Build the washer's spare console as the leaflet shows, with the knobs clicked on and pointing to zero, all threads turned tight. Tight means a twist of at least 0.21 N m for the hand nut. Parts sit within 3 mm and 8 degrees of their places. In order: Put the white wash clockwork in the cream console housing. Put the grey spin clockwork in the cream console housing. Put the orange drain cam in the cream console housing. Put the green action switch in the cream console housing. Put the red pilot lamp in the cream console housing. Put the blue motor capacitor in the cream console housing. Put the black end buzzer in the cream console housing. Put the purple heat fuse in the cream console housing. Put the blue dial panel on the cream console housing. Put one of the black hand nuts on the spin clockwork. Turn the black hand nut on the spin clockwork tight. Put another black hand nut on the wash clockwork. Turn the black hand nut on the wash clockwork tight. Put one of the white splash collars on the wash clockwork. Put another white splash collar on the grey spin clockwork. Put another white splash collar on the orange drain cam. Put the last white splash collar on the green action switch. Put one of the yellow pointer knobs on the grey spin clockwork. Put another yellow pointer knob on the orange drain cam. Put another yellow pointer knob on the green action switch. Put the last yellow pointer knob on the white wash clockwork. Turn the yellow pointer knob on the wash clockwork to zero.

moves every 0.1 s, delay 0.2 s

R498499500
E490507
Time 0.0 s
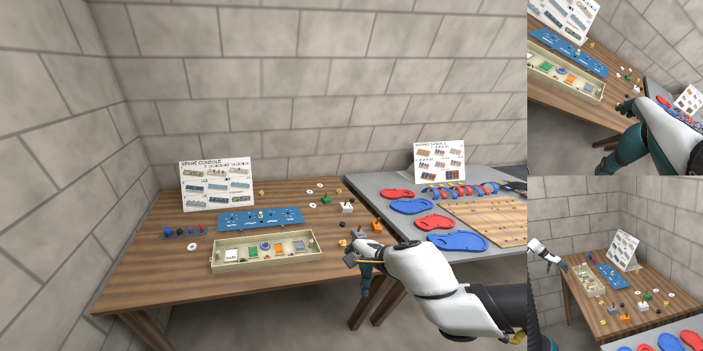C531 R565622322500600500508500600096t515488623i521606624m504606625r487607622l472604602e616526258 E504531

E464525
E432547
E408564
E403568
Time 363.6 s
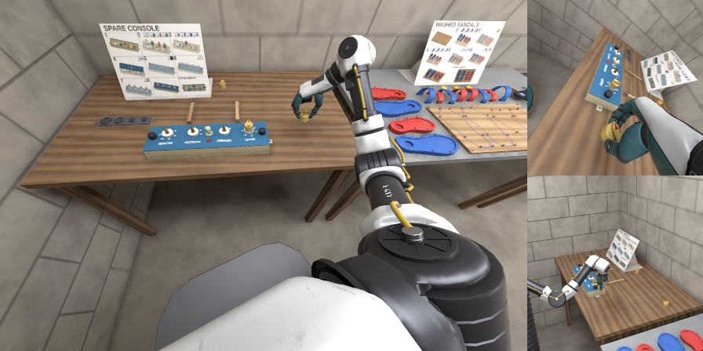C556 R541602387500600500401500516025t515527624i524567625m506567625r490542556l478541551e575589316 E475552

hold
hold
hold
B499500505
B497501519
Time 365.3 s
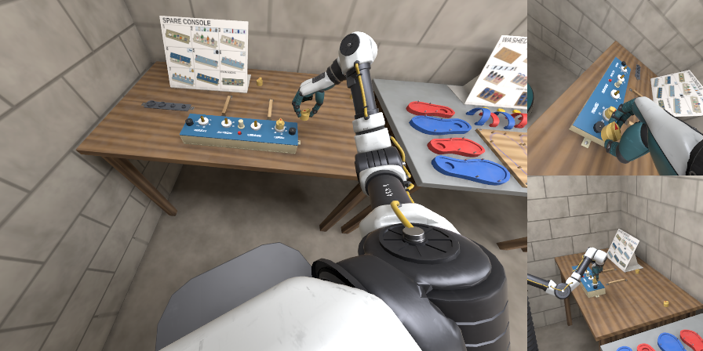C556 R541601387500600500401500516025t515527624i524567625m506567625r490543556l478542551e575589316 E475552

R482498502500524500500
R479498502501528500500
R478499502501529500500
R477498502501529500500
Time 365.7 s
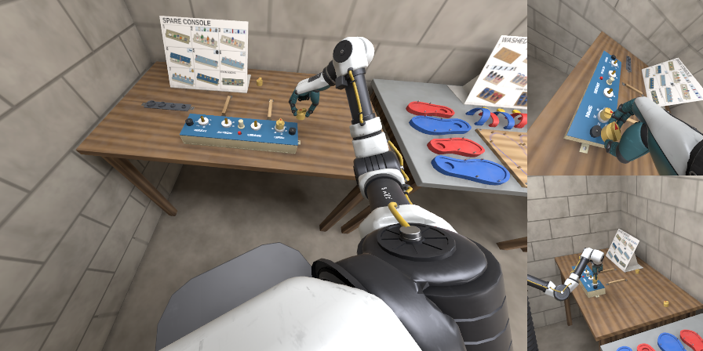C556 R537601388500600499407501538025t515527624i524567625m506567625r490543556l478542551e574592314 E475552

R477498502500529500500
R478498502500530500500
R478498502500530500500
R478498502501530499500
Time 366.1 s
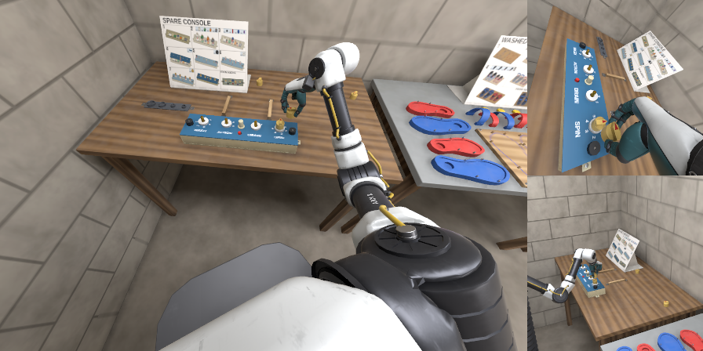C556 R528601389500600500431500572025t515527624i524567625m506567625r490543556l478542551e565601313 E475552

R478498502500529499500i497485495
R478499502500529499500
R477498502500530499500
R478499502500529499500
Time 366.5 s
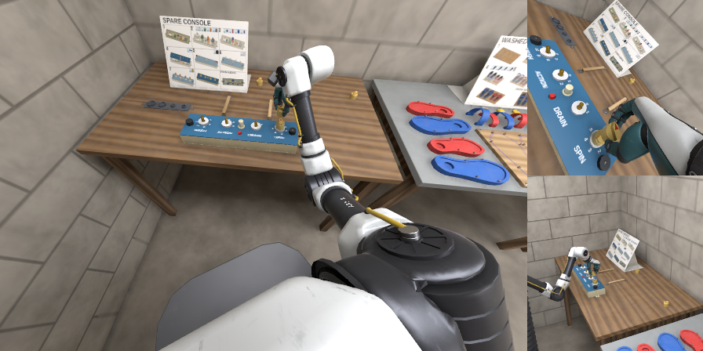C556 R519601391499600500468500595025t515527624i524567625m506567625r490543556l478542551e543607312 E475552

R478498502500529499500
R478499502500530499500
R477499502500529499500
R478498503500529499500
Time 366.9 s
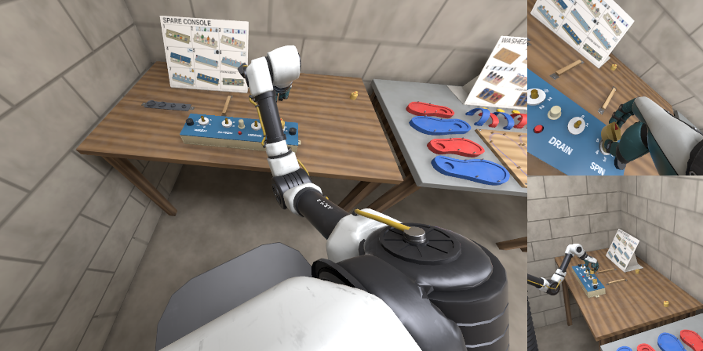C556 R510601392499600500511500599025t515526624i523567625m506567625r490543556l478542551e520606310 E475552

R479498502500528499500
R481498502500525499500
R484498501500521500500
R488498500500517500500
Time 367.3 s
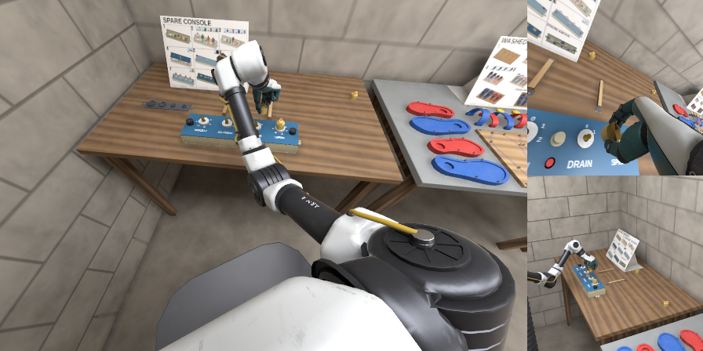C556 R501601394500600500551500586025t515526624i523567625m506567625r490543556l478542551e506599309 E475552

R493499499501509500500
R497498499
R500498499500500500500
hold
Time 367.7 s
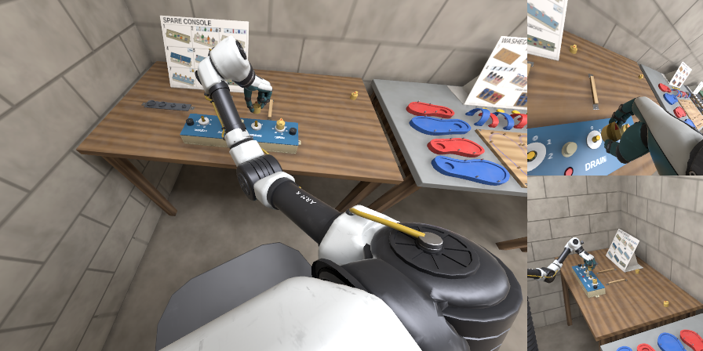C556 R496601394500600500570500572025t515526624i523567625m506567625r490543556l478542551e501593310 E475552

hold
hold
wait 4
R500510499500501500500
R500521499500502500500
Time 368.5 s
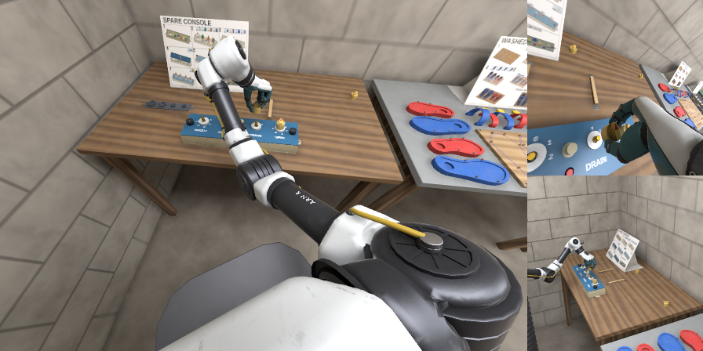C556 R496601394500600500570500571025t515526624i523567625m506567625r490543556l478542551e501593311 E475552

R500525499
R500520499
R500514498
R499509498
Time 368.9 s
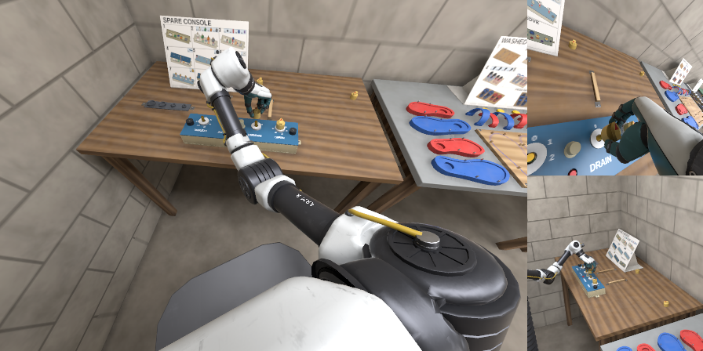C556 R496608395500600500571500570025t515526624i523567625m506567625r490543556l478542551e502596309 E475552

R499506498
R499506499
R500507499
R500508499
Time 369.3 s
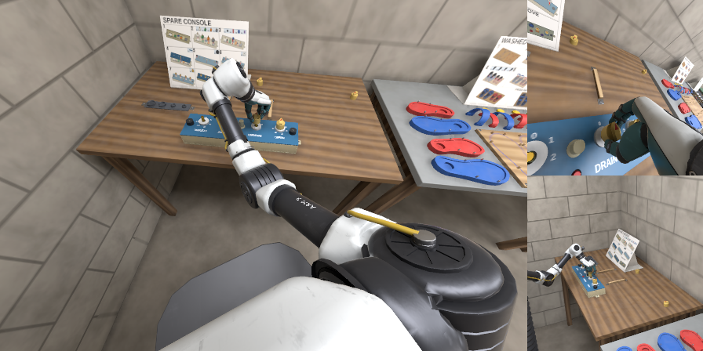C556 R496614395500600500571500570025t515526624i523567625m506567625r490543556l478542551e502598307 E475552

hold
hold
R499498498
hold
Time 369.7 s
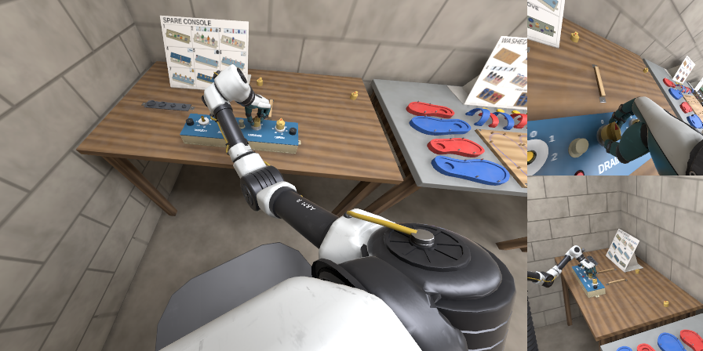C556 R496617395500600500571500570025t515526624i523567625m506567625r490543556l478542551e503600307 E475552

hold
R500498499
hold
R500499499
R500501499
R500503499
